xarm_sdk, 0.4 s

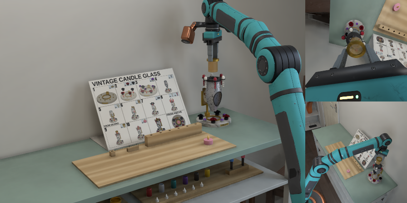R 857 -70 1112, 0 0 -100, -65 76 0, 55. Camera -759 833 1424, 90 -34 -27, -36 -93 -4
arm.set_servo_cartesian([856.9, -70.1, 1112.3, 179.7, 0.0, -139.5])
arm.set_gripper_position(425)

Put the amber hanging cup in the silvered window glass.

arm.set_servo_cartesian([864.2, -77.8, 1100.1, 180.0, -0.1, -139.5])
arm.set_gripper_position(350)
